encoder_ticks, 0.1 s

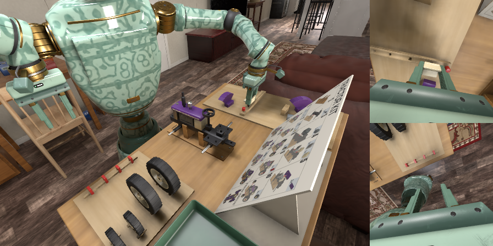R joints 117 60 -97 128 -114 111 22, 386 -241 232, 0 0 -100, 17 -99 0, 47. L joints 71 73 -75 99 112 -98 -105, 443 431 62, -4 -2 -100, 34 -94 1, 37. Torso joints 295. Base. Camera 917 -126 498, -71 34 -61, 50 86 -9
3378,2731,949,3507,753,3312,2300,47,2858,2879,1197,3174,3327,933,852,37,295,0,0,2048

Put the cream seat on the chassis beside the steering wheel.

3378,2731,948,3505,753,3312,2299,47,2895,2859,1203,3181,3365,873,905,27,295,0,0,2048
